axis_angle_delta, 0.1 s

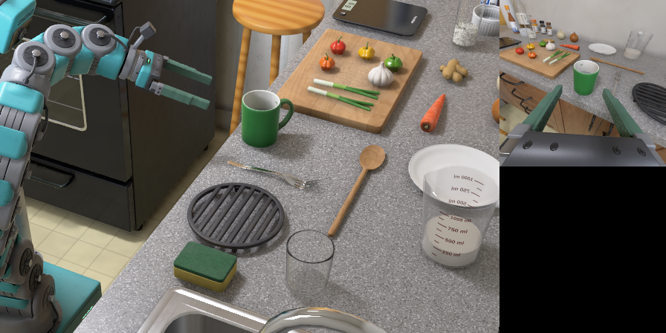R 366 299 1017, 85 36 -37, 39 -92 0, 80. Camera 997 -983 1947, -30 73 -62, 91 40 4

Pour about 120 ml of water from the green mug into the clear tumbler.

position: 0.0 0.0 0.0
